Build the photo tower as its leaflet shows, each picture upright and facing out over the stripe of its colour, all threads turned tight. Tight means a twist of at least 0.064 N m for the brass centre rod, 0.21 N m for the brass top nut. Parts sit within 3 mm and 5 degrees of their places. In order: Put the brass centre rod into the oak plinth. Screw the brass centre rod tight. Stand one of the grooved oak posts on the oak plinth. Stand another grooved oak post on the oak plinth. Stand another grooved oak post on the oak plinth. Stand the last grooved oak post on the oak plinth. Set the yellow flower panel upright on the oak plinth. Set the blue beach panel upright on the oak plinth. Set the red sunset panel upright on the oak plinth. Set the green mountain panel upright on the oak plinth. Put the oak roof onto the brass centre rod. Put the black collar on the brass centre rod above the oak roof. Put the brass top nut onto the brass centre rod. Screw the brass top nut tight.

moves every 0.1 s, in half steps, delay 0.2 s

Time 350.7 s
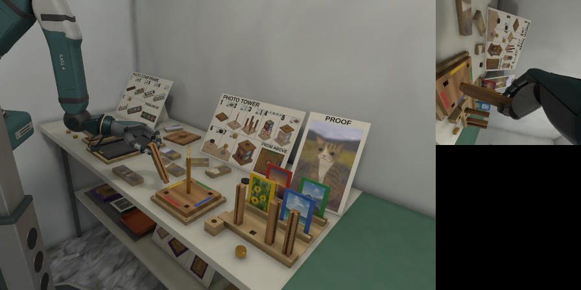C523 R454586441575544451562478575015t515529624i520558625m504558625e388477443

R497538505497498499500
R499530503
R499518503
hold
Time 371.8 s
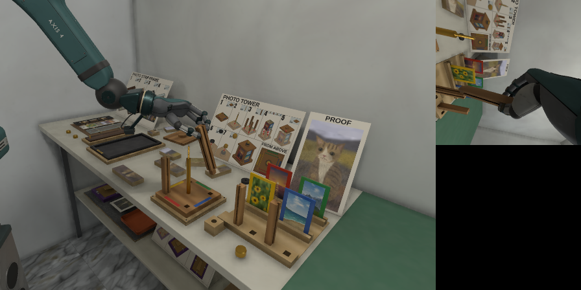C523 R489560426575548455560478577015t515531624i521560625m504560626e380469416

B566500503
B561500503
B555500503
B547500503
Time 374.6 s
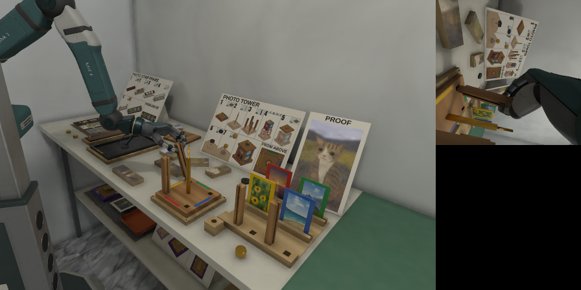C523 R471593461574547452562479575015t514531624i521560625m503560626e387487461

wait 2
R500502500499500498500
R500506500500500494500
R500510500501500491500
R498510501
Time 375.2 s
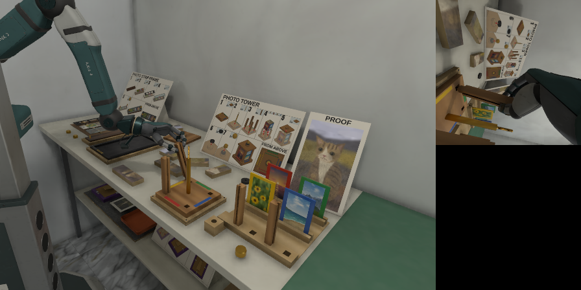C523 R471593461575546452562478575015t514531624i521560625m503560626e388488461

Rt502519493i500489496m501492496
hold
R497502499
R496502499
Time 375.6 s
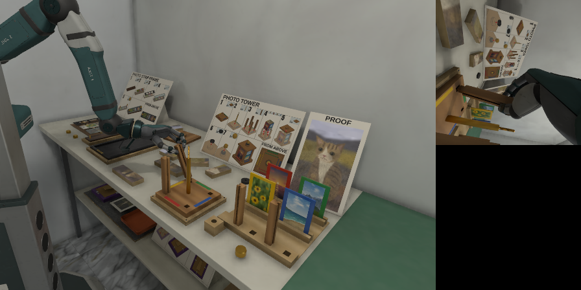C523 R471594461576544452561476575014t515531624i521560625m504560626e389490461

R496500499501500502500
R498498501499500504500
R504498501500500506500
R509498501501500508500
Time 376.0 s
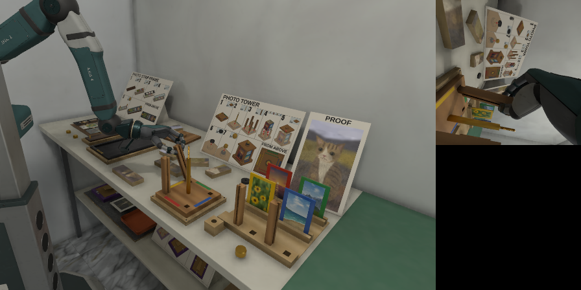C523 R471594461575545452562476575014t515531624i521560625m504560626e389489461

R513496500499500511500
R513496500499500511500
R511498501499500511500
R511498503500500513500
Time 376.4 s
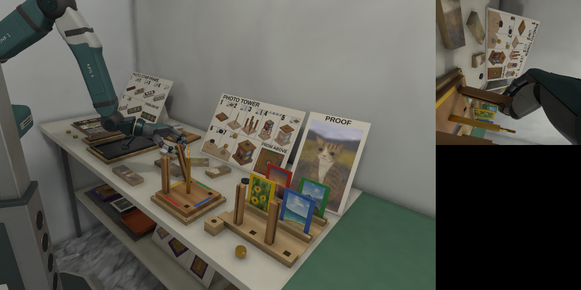C523 R473594461572549452563481575014t515531624i521560625m504560626e387487461

R513498502500500513500
R513498500499500511500
R513500500499500511500
R513502502499500511500
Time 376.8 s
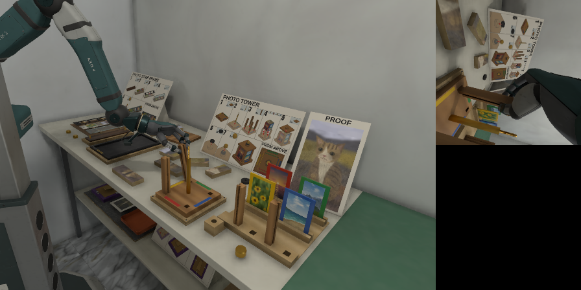C523 R475594461568555451564487575014t515531624i521560625m504560626e386485460

R513502502499500511500
R511504501499500511500t503519494
R511506501501500510500
R511508501501500508500
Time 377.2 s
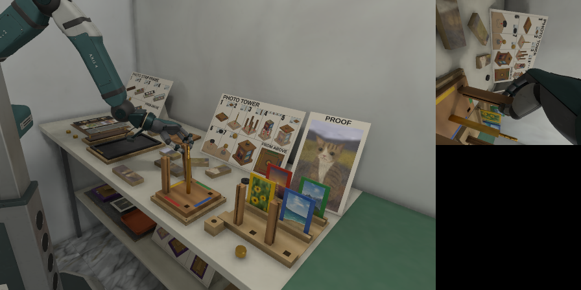C523 R478594461563560451565493575014t514531624i521560625m504560626e385484460

R511510501499500509500
R498500501499500498500
hold
hold
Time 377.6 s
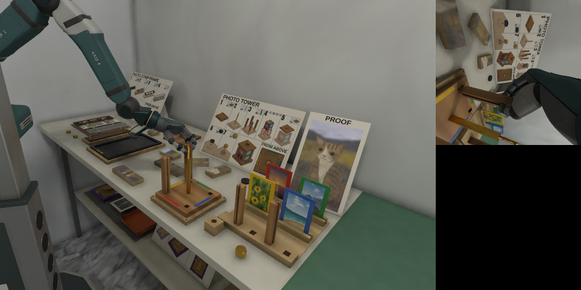C523 R480594461561562451566496575014t513531624i521559625m504560626e385484460

R500500500t505520494
hold
hold
R489498499501500491500
R479496500502500480500
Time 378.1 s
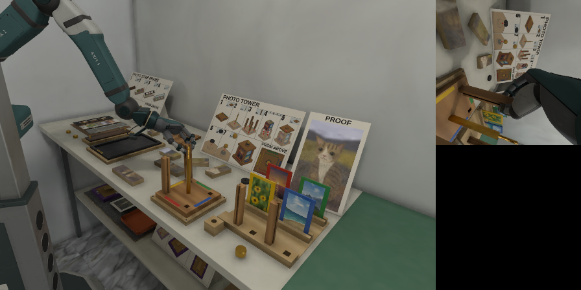C523 R479594461562561451565494575014t514531624i521560625m504560626e385484460

R473498500502500472500
R470502499501500470500
R474504498500500475500
R483502499501500483500
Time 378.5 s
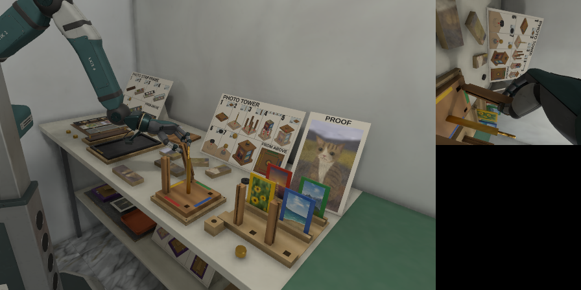C523 R473593461573549452563480575014t516531624i521560625m504559625e387486461

R491500499501500489500
hold
hold
hold
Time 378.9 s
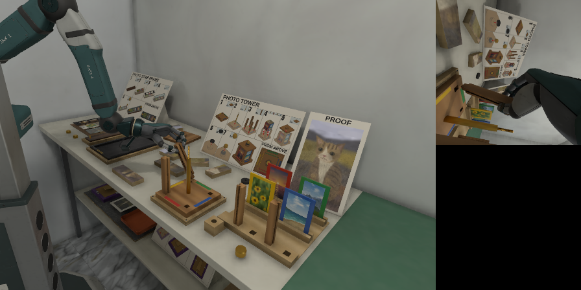C523 R472593461576544452561476575014t516531624i521560625m504559625e389489461

R500500500
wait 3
Rt501520494
R499500498
hold
hold
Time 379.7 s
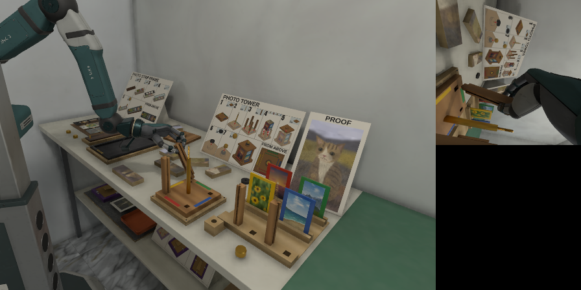C523 R472593461576544452562476575014t516531624i521560625m504560625e389489461

hold
R500502500495498504500
R500506500488498510500
R500506500489496512500
R498506501
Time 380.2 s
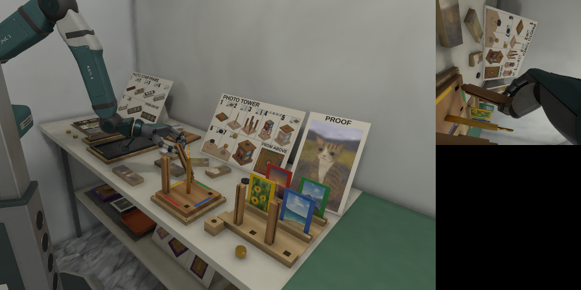C523 R472594461575545451562481576014t516531624i521560625m504560625e388488461

R497506499499500503500
R497504499
hold
R496500501
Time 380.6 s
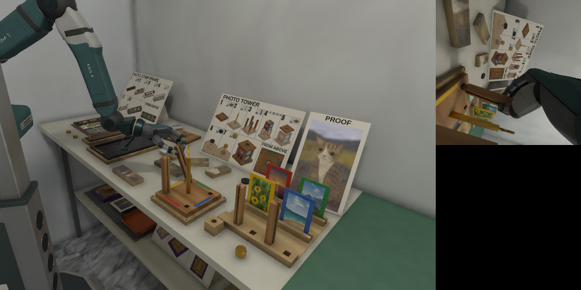C523 R471595460574546450562485577014t516531624i521560625m504559625e388488461

hold
R498500501499500503500t502520493i499488496m500494498
R502498499500500506500
R508498499499500511500
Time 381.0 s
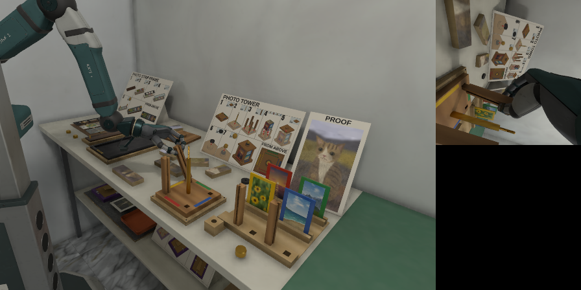C523 R471595461574546450562485577014t516531625i521560625m504559625e388488461

R513496500499500511500
R513496500499500511500
R513496500500500513500
R511498501500500513500
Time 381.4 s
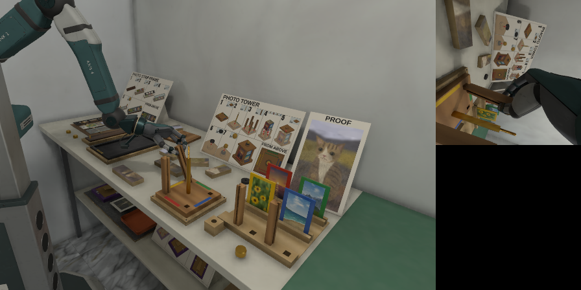C523 R473595461570551450562490577014t516531624i521561625m504560626e386486461

R511498501500500513500
R513498500499500511500
R513498500499500511500
R513500500499500511500
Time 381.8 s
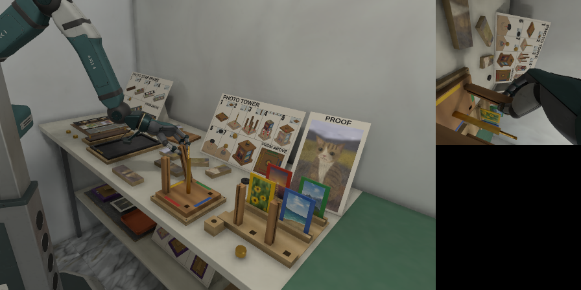C523 R475595461566556450563495577014t516531624i521561626m504560626e385484460

R513500502499500511500
R511502503499500511500
R511504501499500511500
R511504501499500509500t500519493i499487495
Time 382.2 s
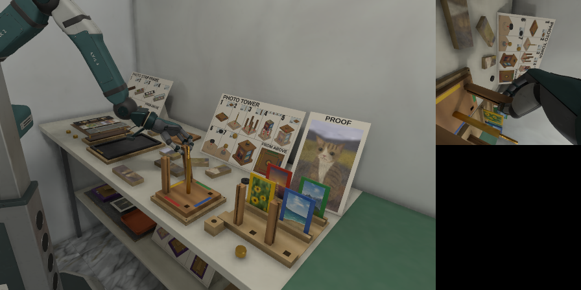C523 R478595461561561449563501577014t516531624i521561626m504560626e385484461

R511506501501500508500
R506506500
R504508499
R502508499
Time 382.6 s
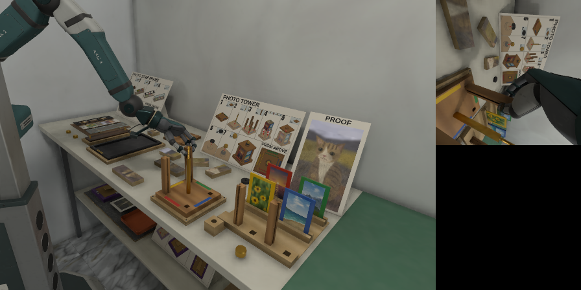C523 R480596461557564449563505577014t516531624i521561625m504560626e385485461

R503508501
R503506501
R502506499
hold
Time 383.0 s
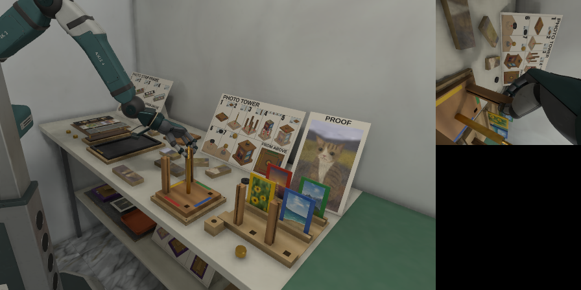C523 R480598461557564449563505577014t515531624i521560625m504560626e386486461

hold
R500500500500500500500
hold
hold
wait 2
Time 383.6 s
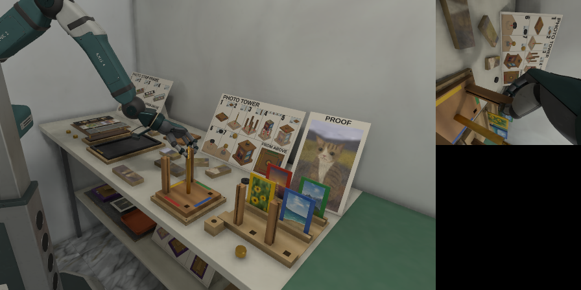C523 R480598461558564449563504577016t515529625i521561626m504560626e386486461

Rt501511497i500493498m500496499
Rt500501500i500499500m500499500
Rt500498500i500502500m500502500
Rt500496500i500504500m500504500
Rt500492500i500509500m500512500
Rt500492500i500509500m500511499
Rt500496500i500506500m500507499
Rm500501499
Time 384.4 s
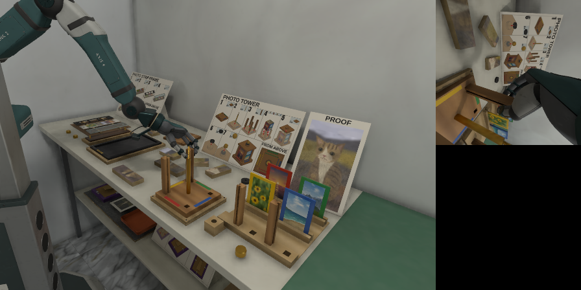C523 R480598461558564449563505577032t515523624i521569625m504570626e386486461

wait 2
R500492500
R498476501
R511462501t501498500i500503500m500503500
R537452505503502497500
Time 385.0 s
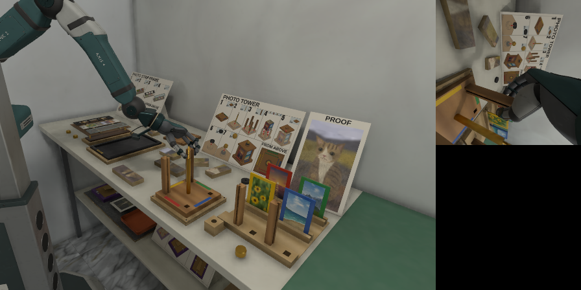C523 R481597461558564449563505577034t515522624i521571625m504571625e385485461

R563454507506504494500
R574462508508504493500
R568472508506504494500t500499500
R551480507505502494500
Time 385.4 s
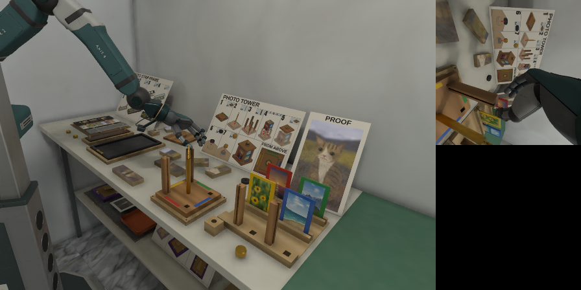C523 R492587463559564450565500576039t515520624i521574625m504574625e385485461

R529488505
R512494505501500497500
hold
hold
